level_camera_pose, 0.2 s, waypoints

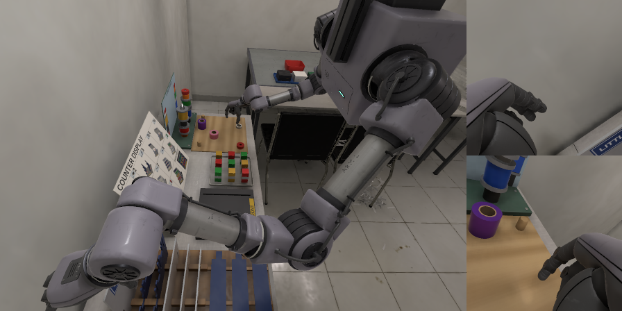R 48 742 1114, -7 100 -7, -64 1 76, 43, tips 15 6 124, 24 85 126, 5 44 74, -11 40 66, -27 37 59. L -218 487 159, 0 100 2, 100 0 2, 96, tips 15 12 123, 26 -105 124, 5 -106 125, -16 -106 122, -40 -102 103. Base. Camera 1633, 5 68 74, 100 -7 0
R512685529493600493436501576043t500500500i500500500m500500500r500500500l500500500 L446622290500600502600500502096t500500500i500500500m500500500r500500500l500500500 B500500500

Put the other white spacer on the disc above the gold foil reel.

R521692532493599493436501576043m500500499
